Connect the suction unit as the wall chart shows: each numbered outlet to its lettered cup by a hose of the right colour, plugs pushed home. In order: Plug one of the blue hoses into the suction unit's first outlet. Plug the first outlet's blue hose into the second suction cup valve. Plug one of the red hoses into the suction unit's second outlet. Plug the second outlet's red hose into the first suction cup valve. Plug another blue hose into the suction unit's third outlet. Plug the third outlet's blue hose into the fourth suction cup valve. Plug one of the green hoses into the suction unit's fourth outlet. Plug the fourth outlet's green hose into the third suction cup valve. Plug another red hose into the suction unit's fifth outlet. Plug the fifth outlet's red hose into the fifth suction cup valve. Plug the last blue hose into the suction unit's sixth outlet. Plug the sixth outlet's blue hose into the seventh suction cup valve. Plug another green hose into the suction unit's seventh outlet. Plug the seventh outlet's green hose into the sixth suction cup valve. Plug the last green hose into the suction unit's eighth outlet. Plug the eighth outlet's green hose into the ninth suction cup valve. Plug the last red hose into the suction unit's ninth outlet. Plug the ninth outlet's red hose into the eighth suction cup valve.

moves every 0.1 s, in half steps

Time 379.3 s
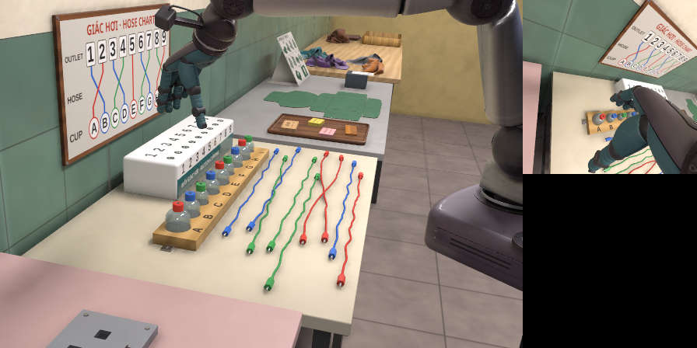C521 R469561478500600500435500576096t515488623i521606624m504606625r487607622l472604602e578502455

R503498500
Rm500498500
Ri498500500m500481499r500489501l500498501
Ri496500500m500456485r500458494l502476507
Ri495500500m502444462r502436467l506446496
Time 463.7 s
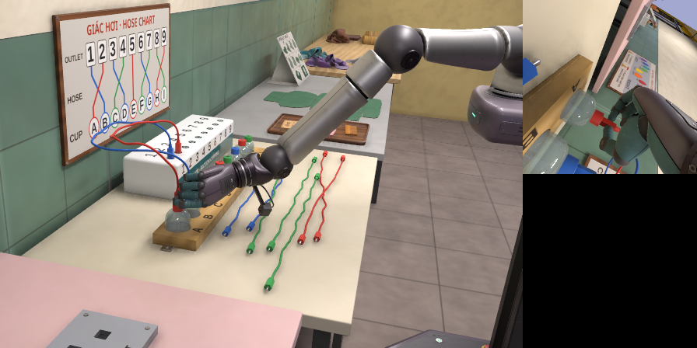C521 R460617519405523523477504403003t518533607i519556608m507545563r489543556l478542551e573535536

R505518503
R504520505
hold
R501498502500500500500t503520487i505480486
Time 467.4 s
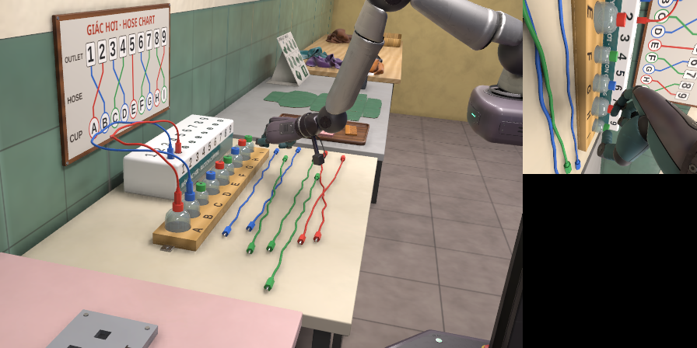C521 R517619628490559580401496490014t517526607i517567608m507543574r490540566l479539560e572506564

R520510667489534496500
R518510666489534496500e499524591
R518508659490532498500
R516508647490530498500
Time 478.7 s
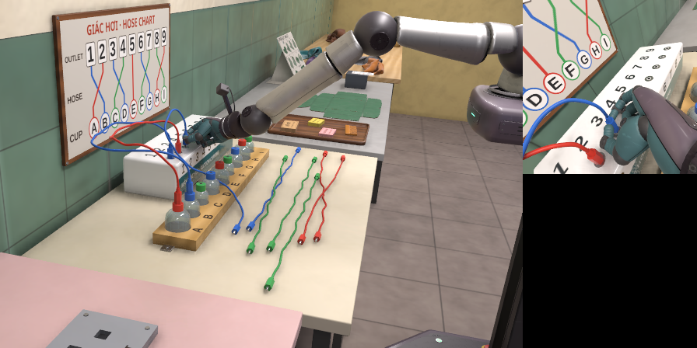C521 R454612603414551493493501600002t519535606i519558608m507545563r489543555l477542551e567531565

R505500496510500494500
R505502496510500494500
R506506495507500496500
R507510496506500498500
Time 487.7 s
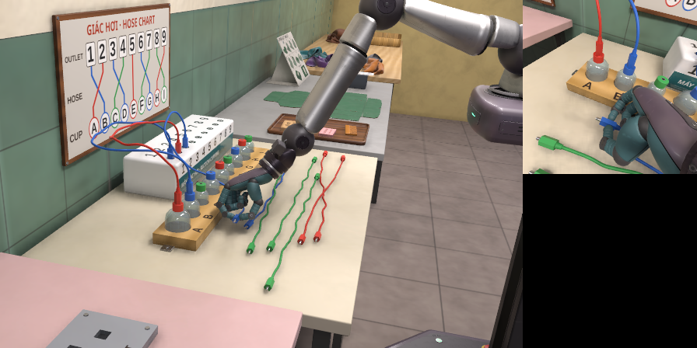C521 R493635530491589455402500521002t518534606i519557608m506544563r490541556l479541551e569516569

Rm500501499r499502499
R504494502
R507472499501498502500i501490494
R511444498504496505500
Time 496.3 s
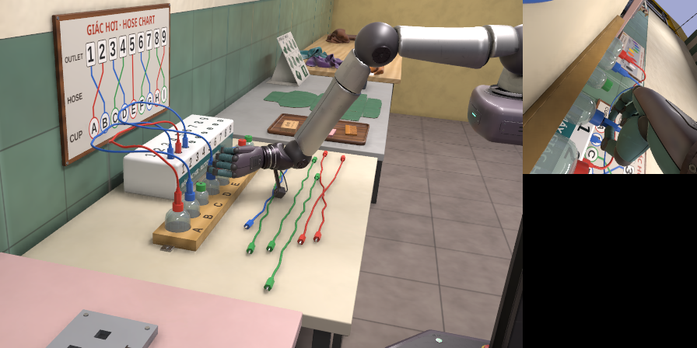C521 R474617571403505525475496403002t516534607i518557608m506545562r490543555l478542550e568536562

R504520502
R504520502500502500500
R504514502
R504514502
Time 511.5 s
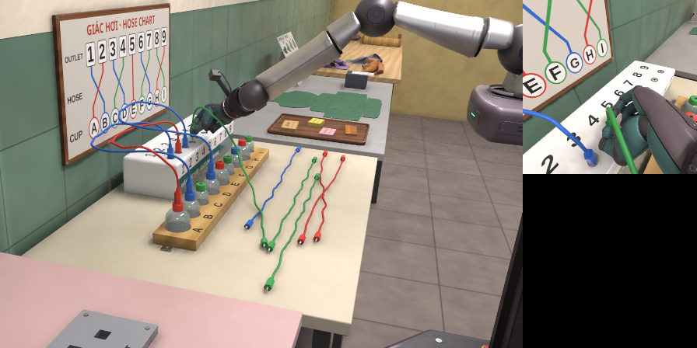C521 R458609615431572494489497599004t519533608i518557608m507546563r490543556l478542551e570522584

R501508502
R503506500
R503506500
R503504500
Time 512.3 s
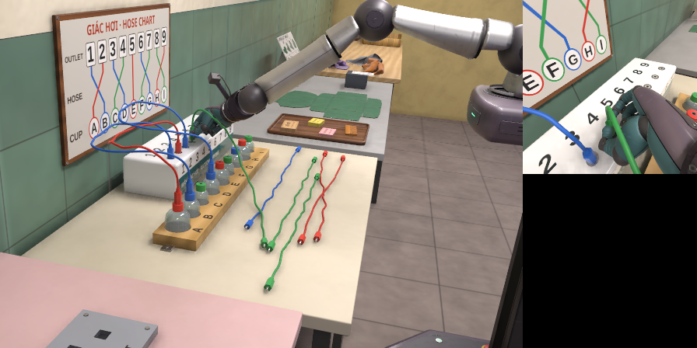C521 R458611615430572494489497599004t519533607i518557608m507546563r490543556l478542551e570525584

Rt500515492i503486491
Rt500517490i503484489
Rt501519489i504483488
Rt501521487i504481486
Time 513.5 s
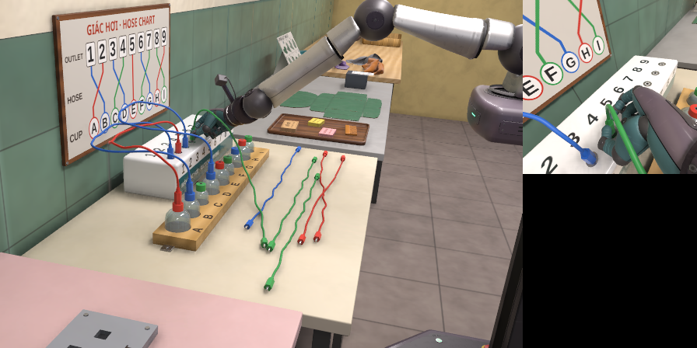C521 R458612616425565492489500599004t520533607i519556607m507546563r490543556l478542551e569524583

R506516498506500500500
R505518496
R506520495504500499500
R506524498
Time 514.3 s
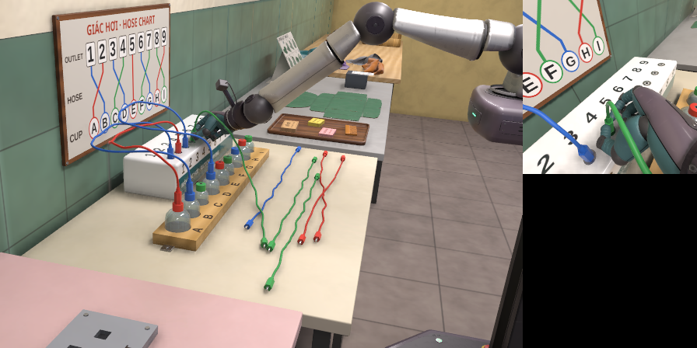C521 R459614615424564495489496599003t523533607i519557607m507546563r490543556l478542551e569527581

R504528499
hold
R506522498t497521487
hold
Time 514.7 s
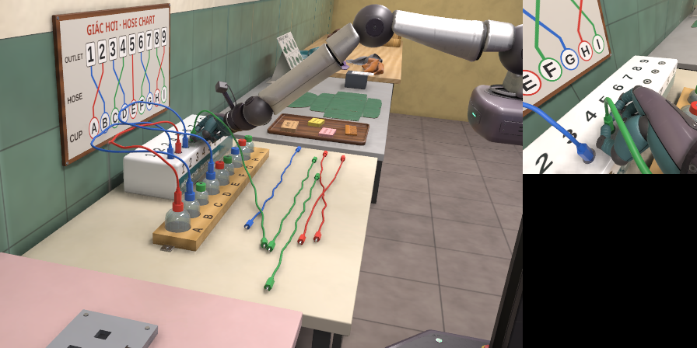C521 R459615615424565495489496599003t523533607i519556607m507546563r490543556l478542551e569528581

hold
R504518499500500494500
R500516497503500485500
R499516498503500479500
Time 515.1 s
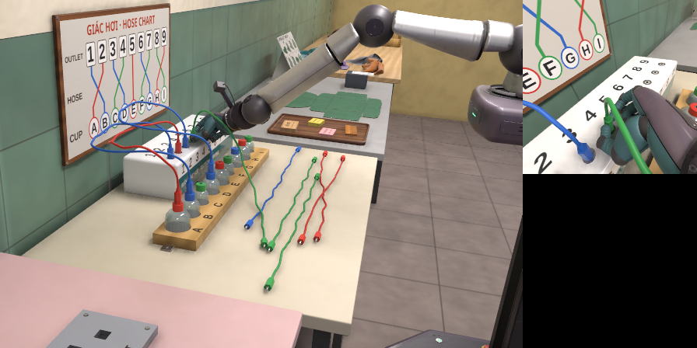C521 R458615615427568495489495599003t523533607i519557607m507546563r490543556l478542551e569528582

R500518497
R502518499502500493500
R503518497
R503520497502500496500
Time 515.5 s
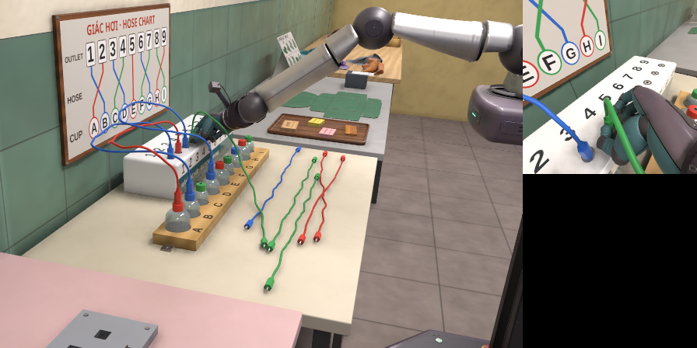C521 R458616615430572497489494599003t522533607i519556607m507546563r490543556l478542551e569529583

R502522499499500493500t496521487i504480486
R503524497501500492500
R505524496509500495500t498522486i504481487
R506526495513498502500e494522468
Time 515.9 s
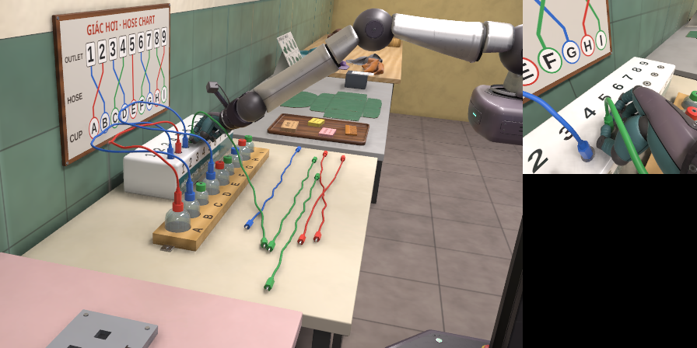C521 R458616615432573499489491599003t523533607i519557607m507546563r490543556l478542551e569530583

R508526493509498511500
R510528497499498511500
R510528499489500509500
R508528501486500499500
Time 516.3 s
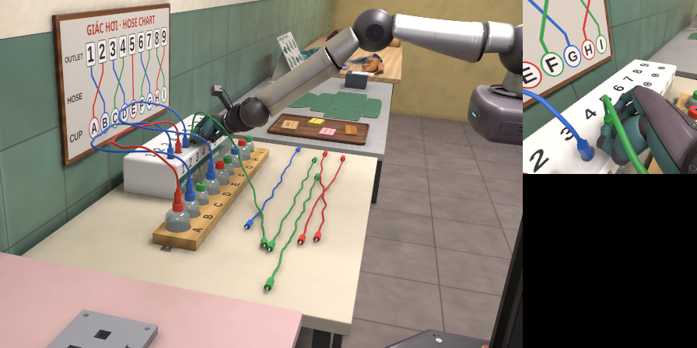C521 R458616615428569499489489599003t523533607i519557607m507546563r490543556l478542551e568530579

R506530500487502490500
R504532499494502487500
R503532497502500487500
R505534496508500493500
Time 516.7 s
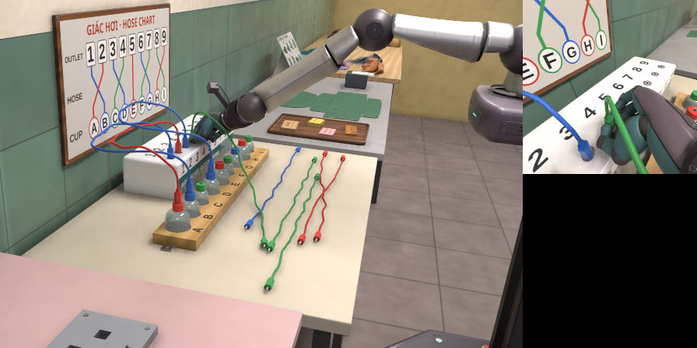C521 R458616615432574498489492599003t523533606i519557607m507546563r490543556l478542551e569530582

R501500502497500503500
hold
hold
hold
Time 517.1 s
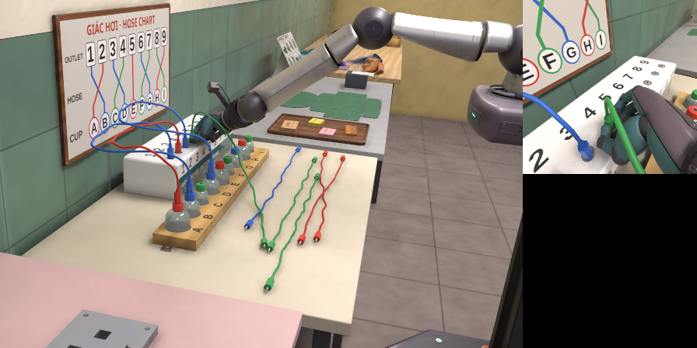C521 R458616615431573497489494599003t522533607i519557607m507546563r490543556l478542551e569529582

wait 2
R501500502t499512494i502489494
R501498502t501500500i500499500
Rt500498500i500502500
R504498502t500495501i499504500
R522490505500498500500t498491500i499511500m500499503r500499502l500499501
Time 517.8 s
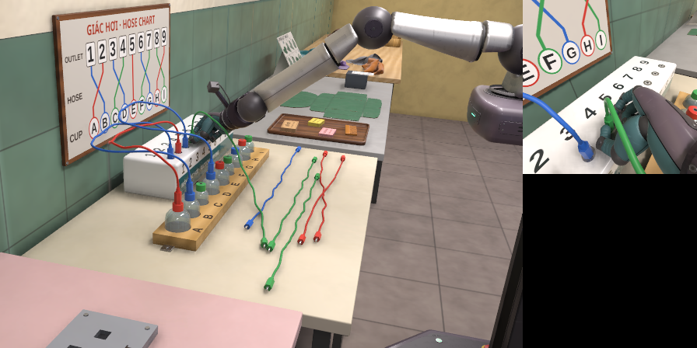C521 R458616615431572497489494599006t523531607i518559607m507546563r490543556l478542551e569529582

R547480515501496502500t496491501i499510500m500498507r500497504l501497503
R566466546506490500500t496497499i499506500m500498507r500498507l500499504
R576456580508486501500t497501499m500499507r500499504l500499503
R579434595513478500500m500500505r500500502l501499506
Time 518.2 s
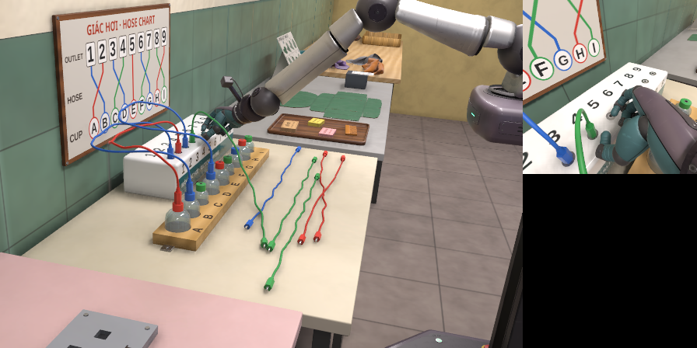C521 R467611621431572496484490598016t518525607i517568607m507543570r490540562l478540554e570517582

R582410583515472495500r500500502
R585392538515468493500t499501500m500500502
R592392490513466491500r500500502
R604422443513464491500r500500502
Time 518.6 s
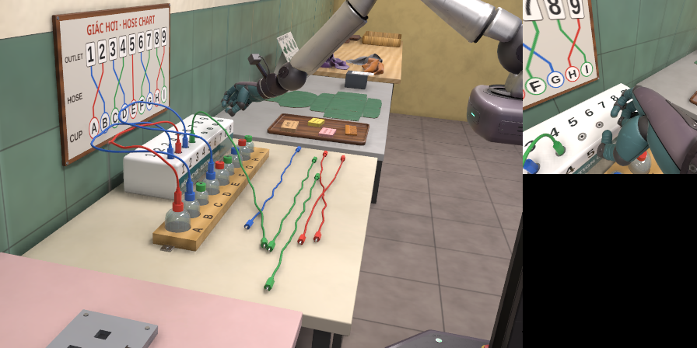C521 R482595631434575491467483593015t517526606i517568608m507543574r490540564l479539559e580496592

R612458412512462490500r500500502
R612496394510460487500r500500502
R605518383507460486500
R590532375505458488500
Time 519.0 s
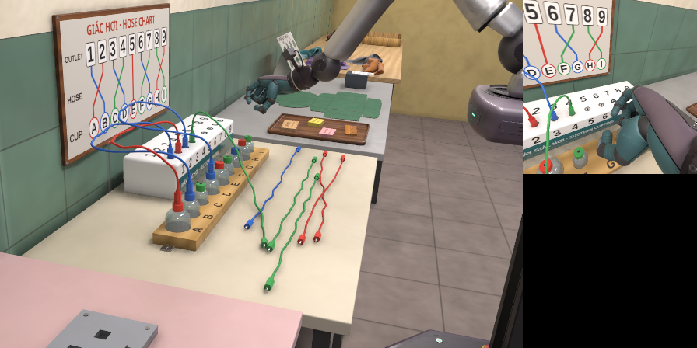C521 R499590617442580483449480584014t517526606i517568608m507543574r490540566l479539559e591481595

R574540362504458486500
R552544355504456486500
R537548350501454486500
R523552349500452487500
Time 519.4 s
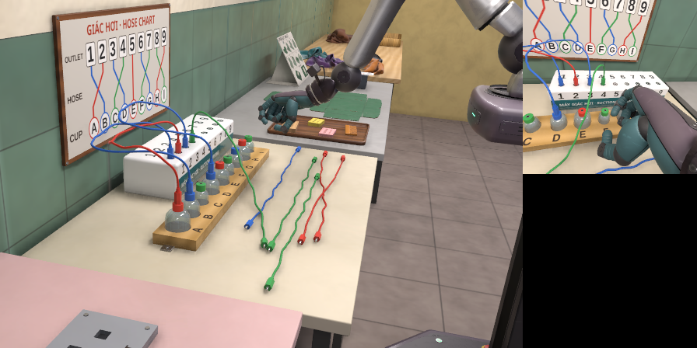C521 R512598589456585471426484565014t517526606i517568608m507543574r490540566l479539559e591480593

R516554349500452487500
R507556349498454489500
R504560351497454487500
R501564354497456487500
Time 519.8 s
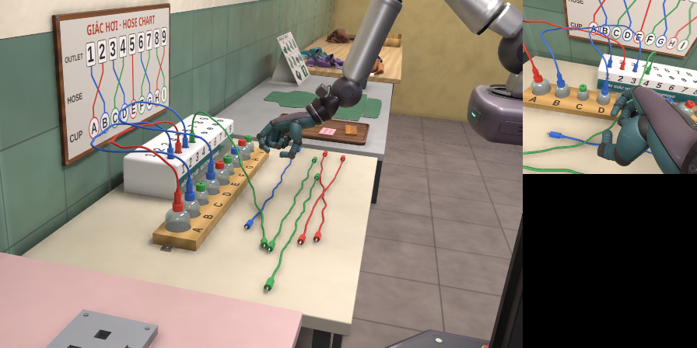C521 R514609562473587460409490541014t517526606i517568608m507543574r490540566l479539559e585487589

R503568356498456489500
R503566363498460491500
R503564374499464493500
R501554391499470493500
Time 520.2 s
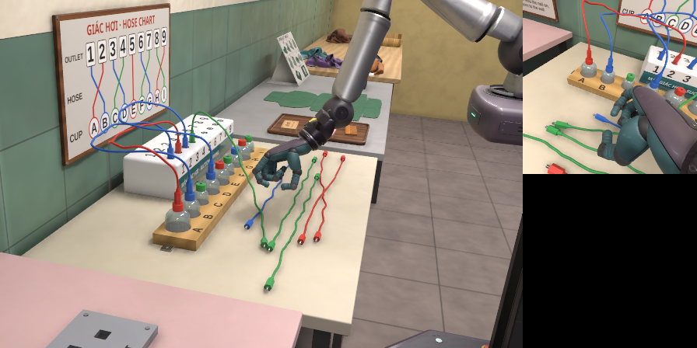C521 R515621538489588454402497518014t517526606i517568608m507543574r490540566l479539559e577498583

R500544408500476494500
R500530432500482497500
R501520452502488499500
R502510475
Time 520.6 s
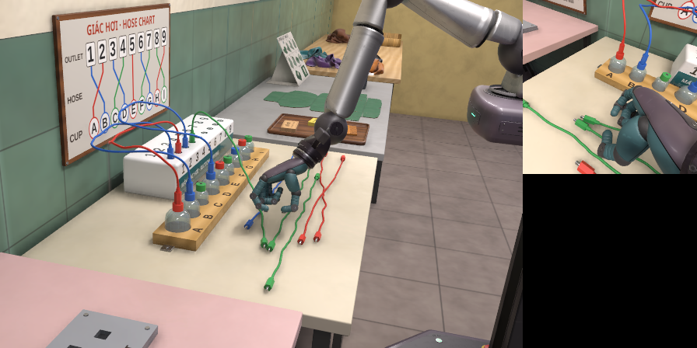C521 R515627524497589454400500505014t517526606i517568608m507543574r490540566l479539559e573505578

hold
R503500497
hold
hold
R493506501507500499500
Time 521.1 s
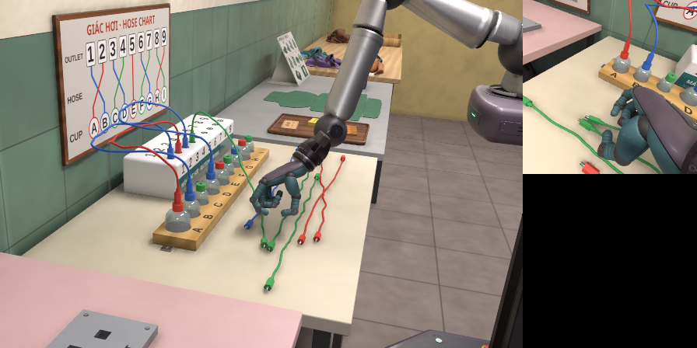C521 R515628522498589454400500504014t517526606i517568608m507543574r490540566l479539559e573506576

R484514500514500498500
R479520497523500499500
R477524498524502500500
R473534497528502499500
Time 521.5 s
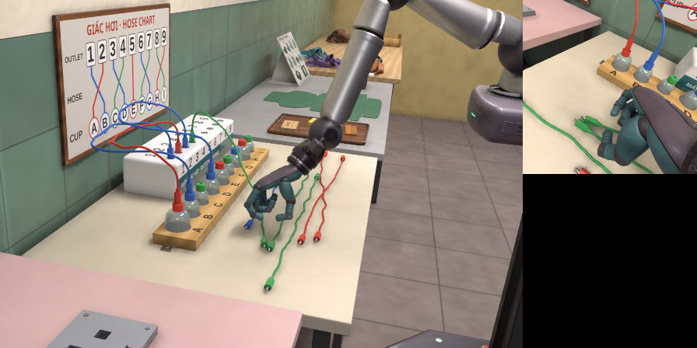C521 R512632522499593464400500504014t517526606i517568608m507543574r490540566l479539559e572506564

R472546498528502499500
R479546497523502499500
R490536498
R498524501
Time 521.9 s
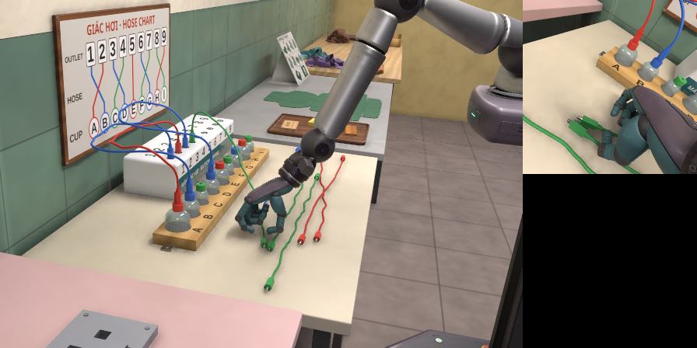C521 R507640522499597477400501506014t517526606i517568608m507543574r490540566l479539559e573511548

R501514502
R503508503
R501502502
R496500501
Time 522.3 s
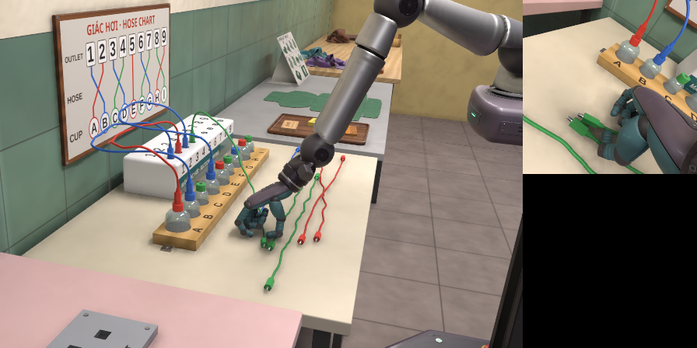C521 R507642522499597477400500506014t517526606i517568608m507543574r490540566l479539559e573513547

R489500502
R481500503500506500500
R477500504500512500500
R476500502500518500500
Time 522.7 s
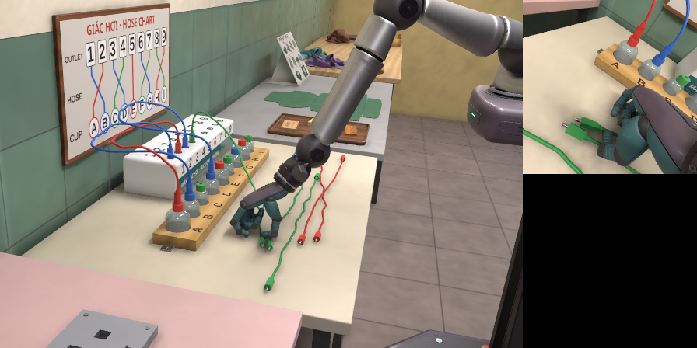C521 R504642522499597477400501509014t517526606i517568608m507543574r490540566l479539559e573514545

R476500502500518500500
R480500501500514500500
R486498502
R493498501
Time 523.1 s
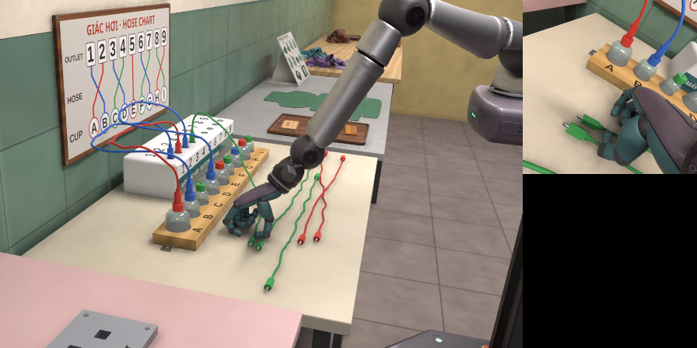C521 R500642522497597477402501517014t517526606i517568608m507543574r490540566l479539559e574516539

hold
hold
hold
R508500501
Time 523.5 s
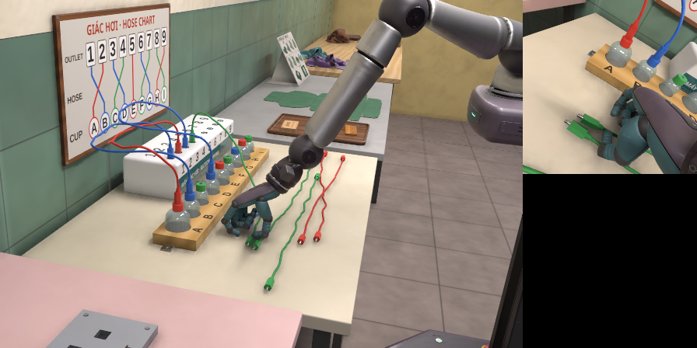C521 R500642522497597478402501518014t517526606i517568608m507543574r490540566l479539559e574517539

R516500500
R521500497
R524498498
R523498496
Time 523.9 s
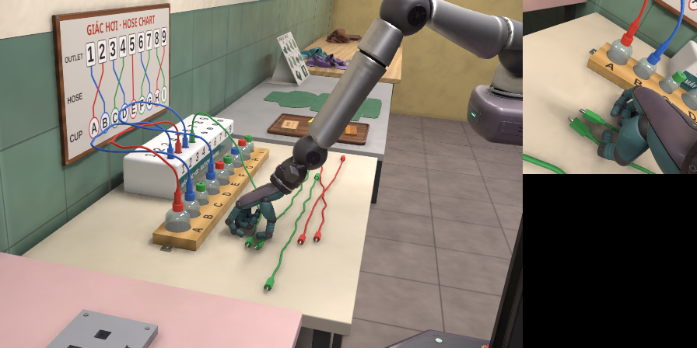C521 R502642522497597478402501518014t517527606i517568608m507543574r490540566l479539559e575516538

R521498497
R516498497
R510494499498500501500t500499500
R501486502490502503500
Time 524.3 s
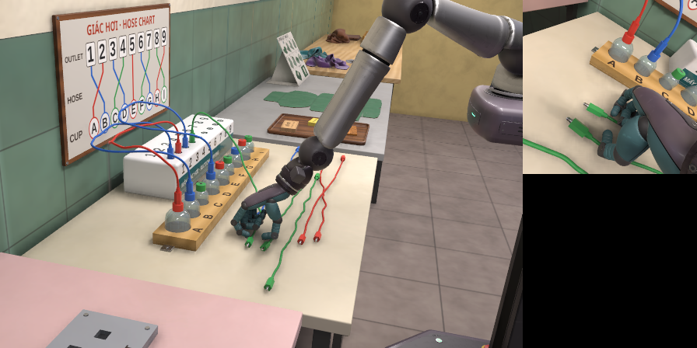C521 R505642521497597477402501518014t517527606i517568608m507543574r490540566l479539559e575514537

R497476503481504506500
R493472498474506507500
R489470491474506507500
R488480489474506507500
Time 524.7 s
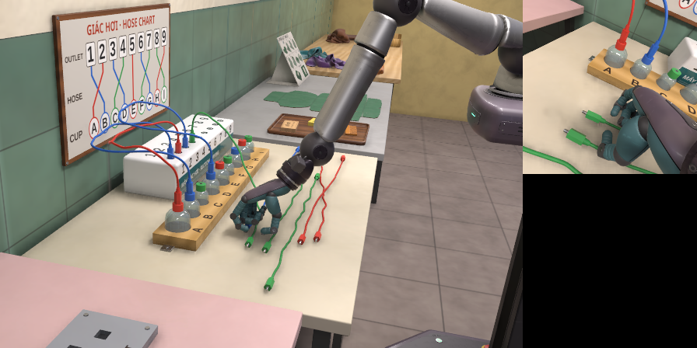C521 R504638521492594466402500521015t517526606i517568608m507543574r490540566l479539559e572512549

R492490491475504505500
R495496497483502504500
hold
hold
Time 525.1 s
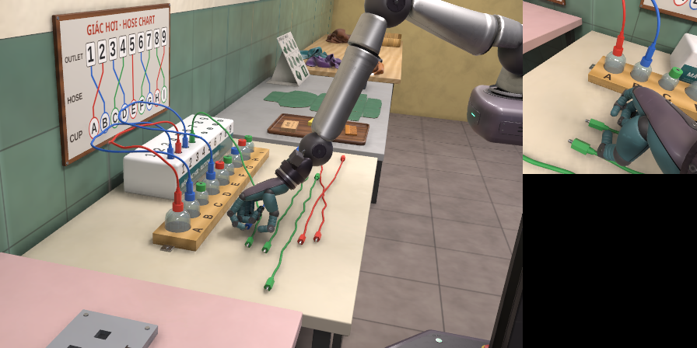C521 R502637519489589456403499522015t517526606i517568608m507543574r490540566l479539559e570514559

hold
hold
R497510500
R493522498499498498500
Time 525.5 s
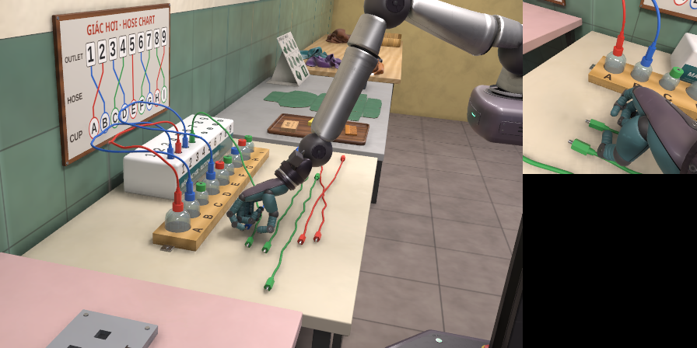C521 R502638519489589456403500522015t517526606i517568608m507543574r490540566l479539559e570515559

R492530497
R493526498
R498516494
R502512487
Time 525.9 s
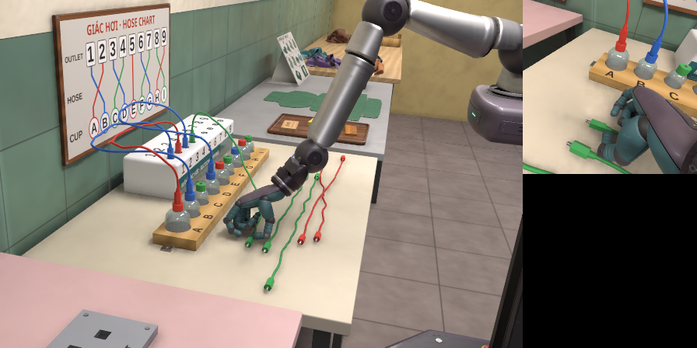C521 R500641518490589456402500522015t517526606i517568608m507543574r490540566l479538559e569519559

R503514482l499501501
R503516482
R507518489l499501502
R507516496t500505500i500495500l500500501
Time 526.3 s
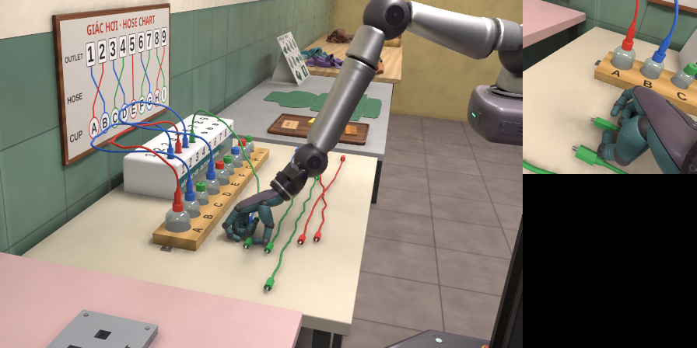C521 R500642515490590457402500521015t517526606i517567607m507543574r490540566l479539559e569520555

hold
R506510500
Ri500496501
R506510500i500496501
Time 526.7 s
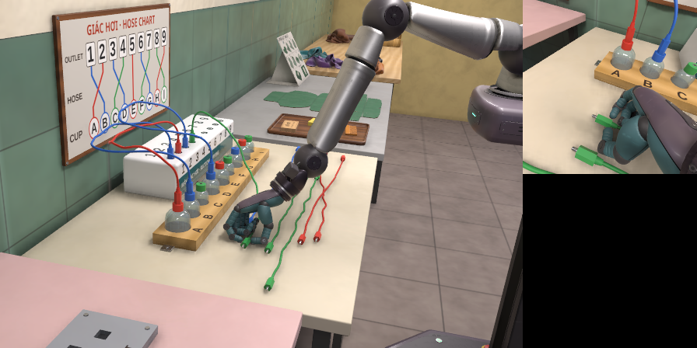C521 R500642515490589456402500521008t518530606i518563607m507543574r490540566l479539560e569521556

Rt499502501i500496501
Rt499503501i500496501
Rt499504501i500496501
Rt499502499i500498499
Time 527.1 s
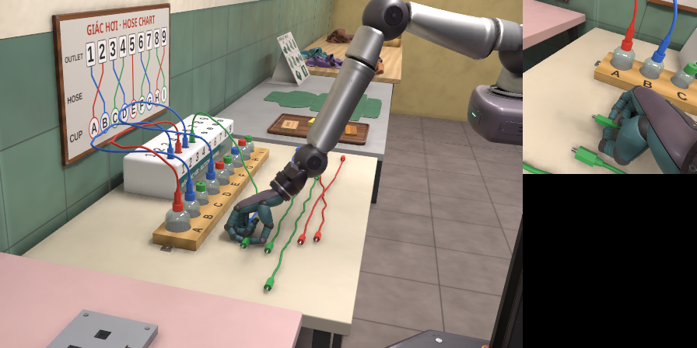C521 R500642515490589455402499522005t518532607i518559608m507543574r490540566l479539560e569521556

Rt500509495i502491495m500500498r500500497l500500498
Rt501516491i503486490m500500497
Rt501519490i503483490m500500497r500500497l501500497
Rt501517492i503484491m500500497r500500497l501501497
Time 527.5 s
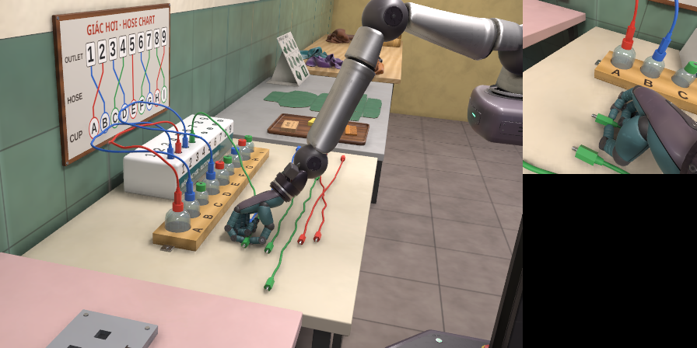C521 R500643515490589455402500522002t519534604i520558606m507543571r490540563l479539557e569521557

Rm500500497r500500497
Rm500500497r500500497l500500498
Rm500500497r500500497l500500498
R505506503
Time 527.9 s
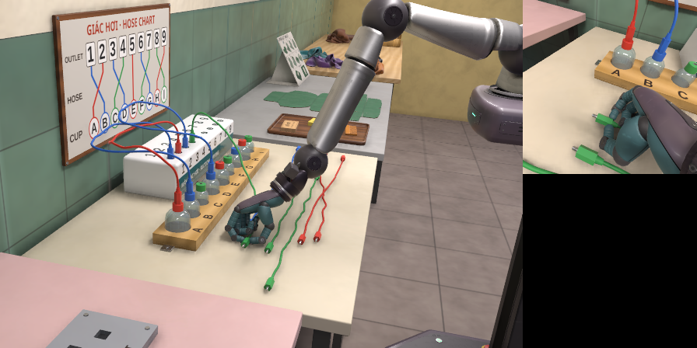C521 R500643515490589455402500522001t519535605i519558606m507543568r490540560l479540555e569521557

R504496502m500500497r500501497l500501498
R504482502
R504462502
R504448502t502515491i503486492m500501498r499501498l500501498
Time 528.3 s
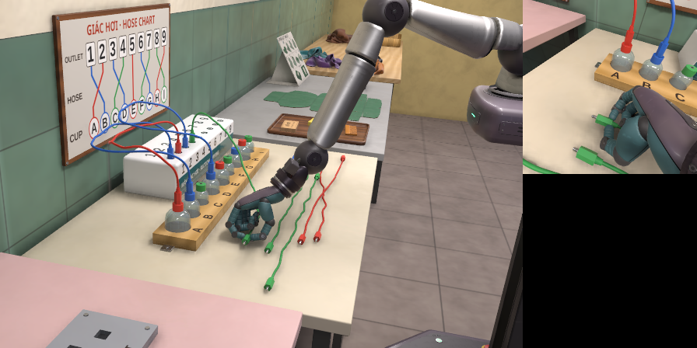C521 R500639515490589455402500521001t518534606i519558606m507543565r491541557l479541553e569519557

R504458502t501511494i502489495m500501498
Rt501507496i501493497m500501498
R501492502m500501499r500502499l500501499
R501496502
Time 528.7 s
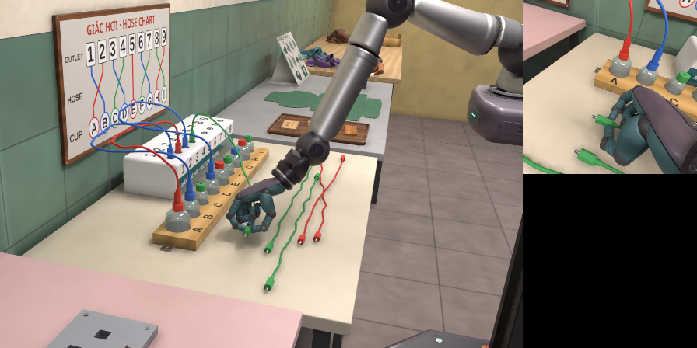C521 R500636515490589455402500522002t518534606i518558607m507545563r490542556l478542551e570514557

hold
hold
hold
R506474500503498503500
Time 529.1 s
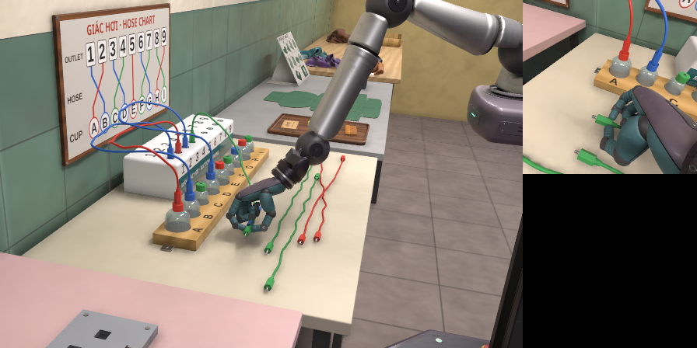C521 R500635515490589455402500521003t518534606i518558607m507545562r490543555l478542550e570514557

R510444499507496505500t501508495i502491496
R517402496514490507500
R520374493518484508500
R522354489523476512500t501509495i501490495
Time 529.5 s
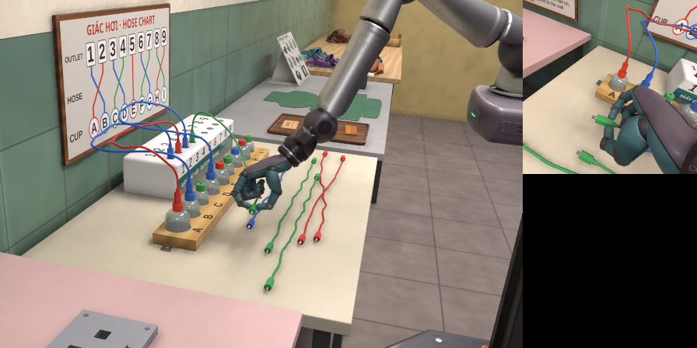C521 R503619514489592462401494515003t518534606i519558607m507545563r490543555l478542550e575501553

R523348483527468513500t501511494i501488494
R520356475533462517500t502514492i502487492
R517370467533460520500t502516491i503485491
R513390460532458522500t502518490i503484490
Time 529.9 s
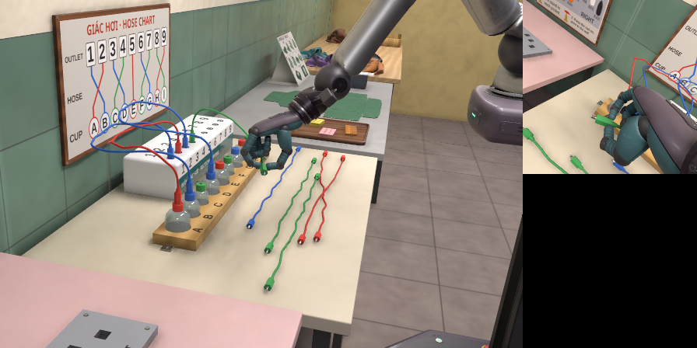C521 R506595510486596477402483491002t518534606i520558607m507545563r490543555l478542550e588481548

R509406458531458524500t502514492i502487493
R505430466529458525500t501509495i500491496m500500499
R502452480528458526500t502508495i502492496
R500478506528460529500
